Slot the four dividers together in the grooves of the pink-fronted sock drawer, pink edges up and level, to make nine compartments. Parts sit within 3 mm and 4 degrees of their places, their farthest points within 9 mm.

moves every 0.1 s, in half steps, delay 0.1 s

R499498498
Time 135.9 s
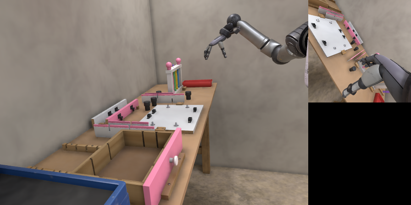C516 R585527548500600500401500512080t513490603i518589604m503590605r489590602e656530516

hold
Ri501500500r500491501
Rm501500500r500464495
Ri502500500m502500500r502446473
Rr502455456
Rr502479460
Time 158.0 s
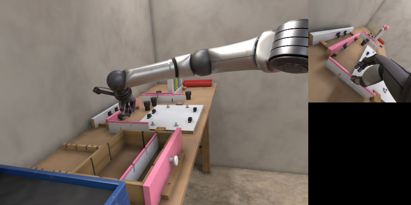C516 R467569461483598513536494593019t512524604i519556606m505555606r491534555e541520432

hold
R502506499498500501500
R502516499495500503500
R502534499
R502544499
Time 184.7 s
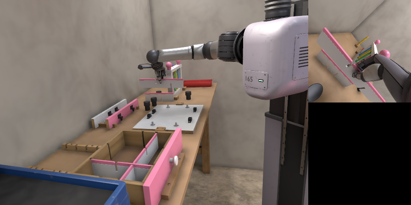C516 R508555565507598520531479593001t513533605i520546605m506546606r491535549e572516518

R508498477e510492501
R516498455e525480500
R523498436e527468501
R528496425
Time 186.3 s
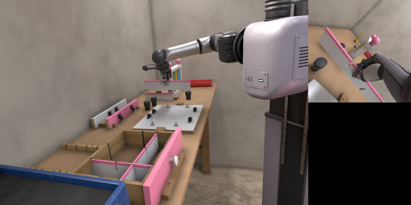C516 R515555546507598520531479593001t513533605i520547606m506546606r491535549e580507518

hold
hold
B500500502
B500500508
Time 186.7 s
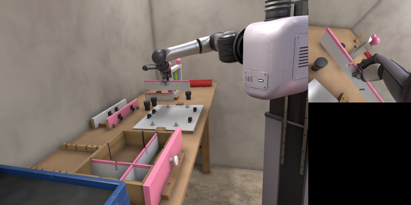C516 R515555546507598520531479593001t513533605i520547606m506546606r491535549e580507518

B499499518
B499498528
B498497536
B498497544
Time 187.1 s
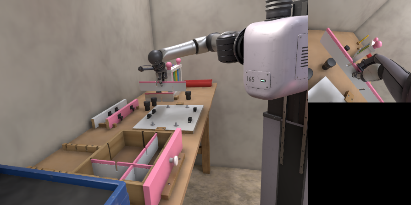C516 R507555541506598520525479595001t513533605i520547606m506546606r491535549e575507517

Rt500510497i500496499m499495497 B498497552
B498496559
B497495566
B497495571
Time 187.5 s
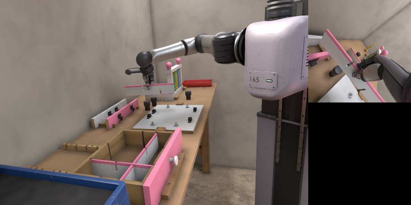C516 R488555526503598521509479597001t513533605i520547606m506546606r491535549e560507513

B497495574
B497495577
B497494580
B497494581
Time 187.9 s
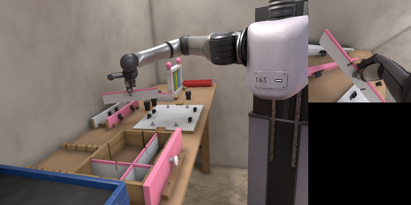C516 R466555499498598521486479597001t513533605i521547606m506546606r491535549e540507504

B497494580
B497495579
B497495577
B497495573
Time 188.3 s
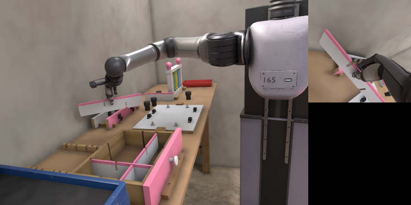C516 R451555467493598520463479591001t513533605i521547606m506546606r491535549e521507489

B498495568
B498496563
B498496556
B498496549
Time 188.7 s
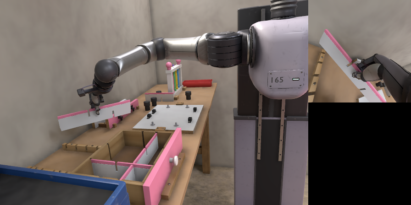C516 R444555437489598518446479581001t513533605i521547606m506546606r491535549e507507473

B498497541
R500498500 B498498533
B499499524
B500499514
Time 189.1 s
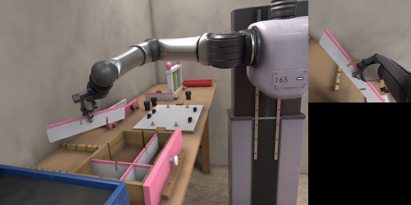C516 R443555420487598517437479574001t513533605i521547606m506546606r491535549e501507462

hold
hold
hold
hold
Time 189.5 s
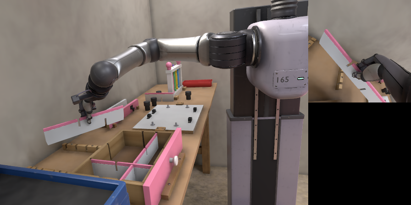C516 R442555418487598516435479573001t513533605i521547606m506546606r491535549e500507459

hold
hold
R500498492500494500500
R496498484500486500500
R492498469500472500500
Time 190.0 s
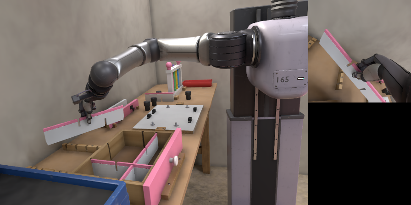C516 R442555417486598516434479572001t513533605i521547606m506546606r491535549e500507459

R487498455498458499500
R483498442499444498500t500510497m499496499
R480498435499436498500
R481498431499430498500
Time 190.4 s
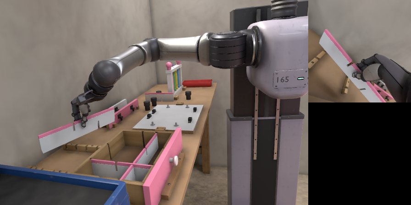C516 R439555409484598511417480552001t513533605i521547606m505546606r491535549e500506459

R481498431498430499500
R483496433499430498500
R484496436499430498500
R487496439499428498500
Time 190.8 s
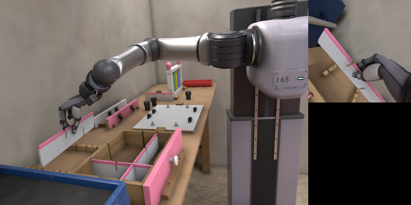C516 R436555397482598503402482512001t513533605i521547606m505547606r491535549e501506460

R488498443499428498500
R490498445499428498500
R491498448499430498500
R494498451499430498500
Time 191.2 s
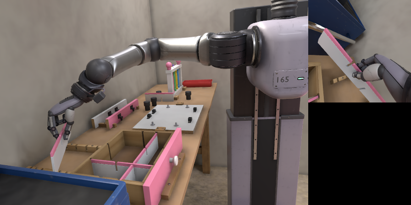C516 R433555386485599495406484469001t513533605i521547606m505547607r491535549e501507460

R498496454501430498500
R501496459501428498500
R504496462502428501500
R507498467502428501500
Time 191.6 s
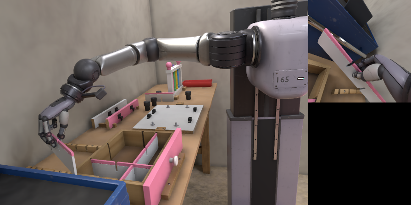C516 R433555378490599490428486432001t513533605i521547606m505547607r491535549e499506458

R512498470502428499500
R517498476502428499500
R522498479502428499500
R526496486502428501500
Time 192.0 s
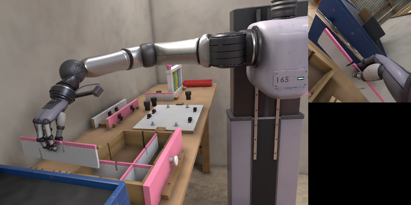C516 R435555373496599488463488408001t513533605i521547606m505547607r491535549e496511454

R533498494502428501500t500509497i499495498m500495497
R538498504502428501500
R546498512502428499500
R554498523502428501500
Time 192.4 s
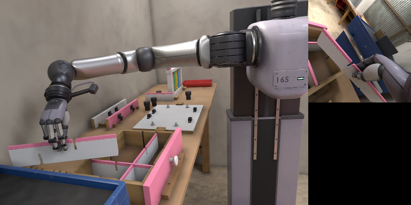C516 R441555373501599489507489401001t512533605i521546605m505546606r491535549e493514448

R562498531504428501500
R566498538504428501500
R569498543504428501500
R571498546504430501500
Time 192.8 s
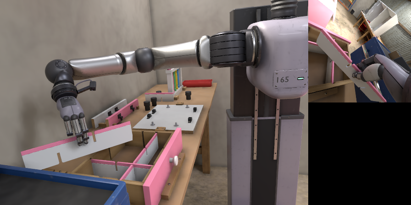C516 R451555379505600492549491413001t512533605i521546605m505546606r491535549e493515447

R571498546504430501500
R571498546504430501500
R571500544503430503500
R566504540501436502500
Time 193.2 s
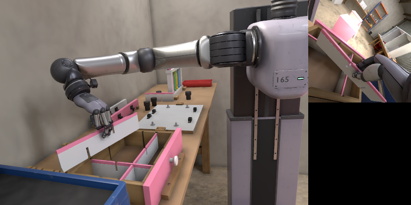C516 R464555387506600496581493442001t512533605i521546605m505546606r491535549e494515449

R557510534501444502500
R539516525502462501500
R524520513502478501500
R511520505
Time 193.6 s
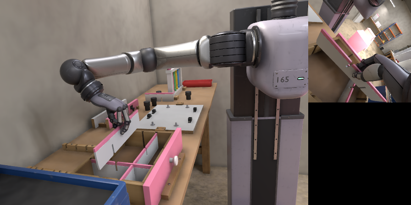C516 R473557393506600499595494470001t512533605i521546605m505546606r491535549e495515452

R504516501
hold
R502504499
R502500499
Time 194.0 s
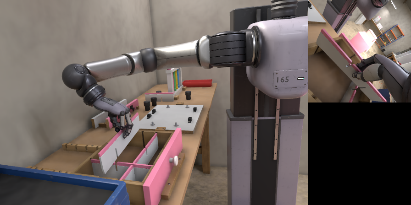C516 R473560393506600499596494472001t512533605i521546605m505546606r491535549e496515452

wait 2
R501500498500502500500
R501504498499506502500
R501506498498510501500
R502506499497510503500
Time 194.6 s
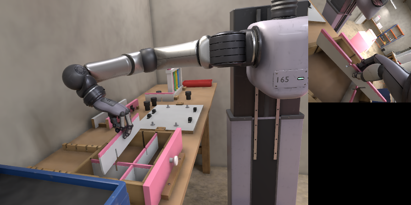C516 R473561393506600499595494471001t512533605i521546605m505546606r491535549e496515453

hold
R502502499499504502500
hold
hold
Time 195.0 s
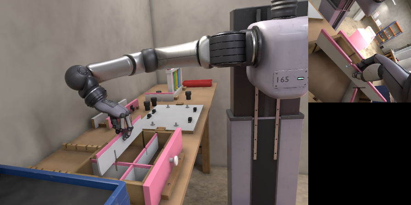C516 R473562393504600498594495466001t512533605i521546605m505546606r491535549e497516454

hold
Rt501510497
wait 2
R502502499
R502506499
R502510499
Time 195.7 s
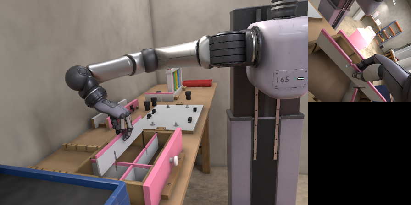C516 R473562393504600498594495466001t512533605i521546605m505546606r491535549e497516454

R501510498
R501510498
R502510499
hold
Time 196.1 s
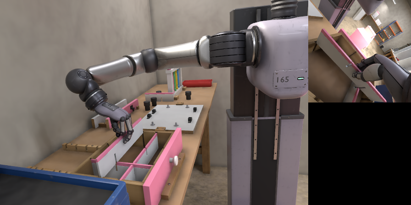C516 R473564393504600498594495466001t512533605i521546605m505546606r491535549e497516454

hold
hold
R501500498t501508498i499497499m500497499
Rt500503500i500499500m500499500
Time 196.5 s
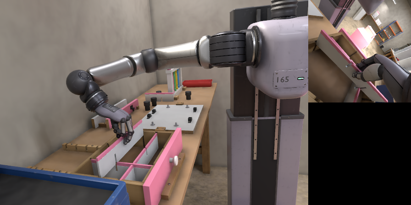C516 R474565393504600498594495466001t513533605i521546605m505546606r491535549e497516454

Rt500499500i500501500m500501500
Rt500498500i500502500m500502500
Rt500497499i500503499m500503499
Rt500496500i500505500m500504500
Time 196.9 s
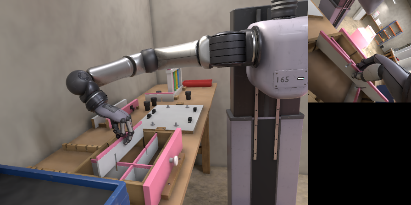C516 R473565393504600498594495466004t513531606i521548606m505548606r491535549e497516454

Rt500491499i500508500m500508500r500499503
Rt500493499i499506500m500506500r500499504
Rr500499504
Rt500499499r500500503
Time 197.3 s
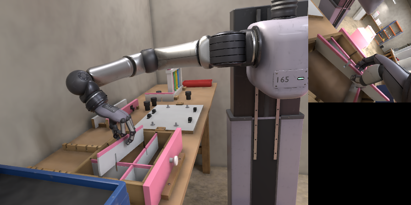C516 R473565393504600498594495466018t513524605i520555605m505555606r492534552e497516454

Rr500500502
R501490496r500500502
R499478489
R490460475501500504500
R482448458502500507500
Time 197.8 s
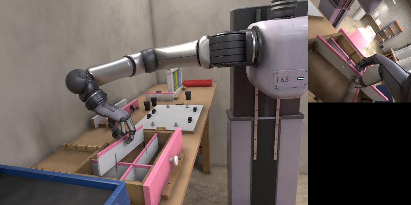C516 R473564392504600498594495466019t513524604i520556605m505556606r492534555e496516454

R469460444504500509500
R463480436504500509500
R465494445504500507500
R475500460
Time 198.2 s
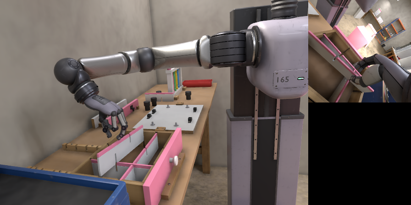C516 R468557384500600500594500466019t513524604i520556605m505556606r492534555e492514446

R487500478501500504500
hold
R501498498
hold
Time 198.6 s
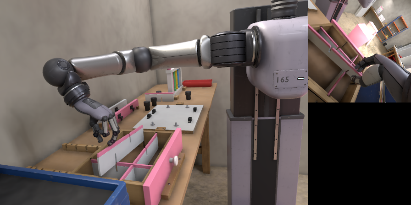C516 R464557379497600501594503466019t513524604i520556605m505556606r492534555e490513440

hold
hold
hold
R502500501
hold
hold
R502498501
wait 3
R502504501
R500508500502498499500
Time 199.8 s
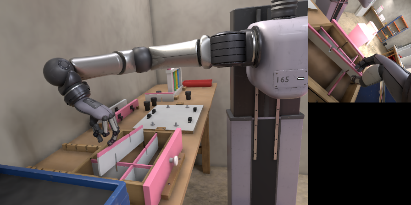C516 R464557379497600501594503466019t513524604i520556605m505556606r492534555e490513440

R500512500
R502514499
R502514499
R502514499
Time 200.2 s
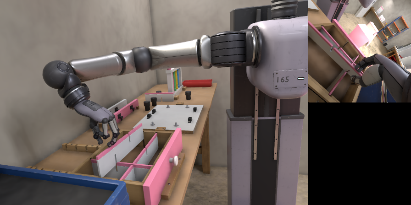C516 R464559379498600501594503467018t513524604i520556605m505554605r492534555e490513439

R502514501
R502516501
R502516501
R502514499
